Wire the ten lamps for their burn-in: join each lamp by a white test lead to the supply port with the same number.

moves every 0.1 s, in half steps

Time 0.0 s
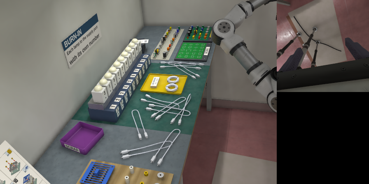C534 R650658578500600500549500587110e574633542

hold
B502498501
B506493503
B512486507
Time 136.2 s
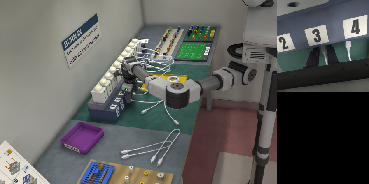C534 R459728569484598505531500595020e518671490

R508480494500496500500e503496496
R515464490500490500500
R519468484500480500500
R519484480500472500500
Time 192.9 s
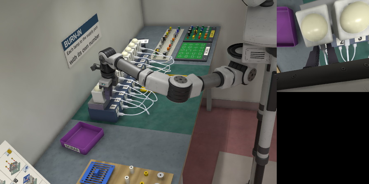C534 R439701544483598506531500595020e520663489

R545442514
R571444527
R588448535
R594450538
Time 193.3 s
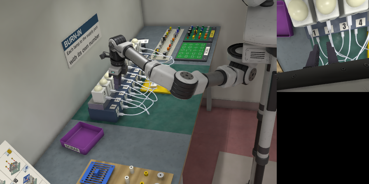C534 R453689549482598506531500595020e525656486

R594452538499500498500
R595452540
R597452539
R597452539
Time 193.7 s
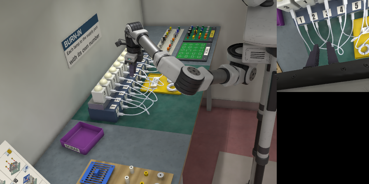C534 R473679557482598505531500595020e530650482

R595452540501500497500
R593454539
R578460533
R559470525499500498500
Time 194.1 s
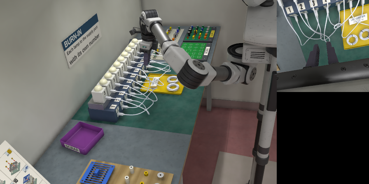C534 R490670564483598505531500595020e533643483

R534484515
hold
hold
hold
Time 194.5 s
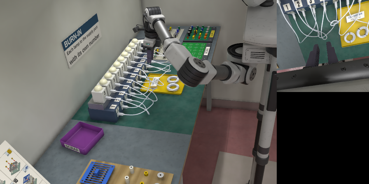C534 R493669565483598505531500595020e533641483

hold
hold
hold
hold
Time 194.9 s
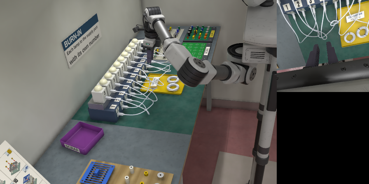C534 R493669565484598505531500595020e533641483

hold
hold
hold
hold
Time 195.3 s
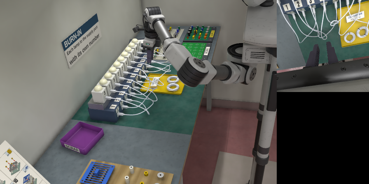C534 R493669565484598505531500595020e533641483

done
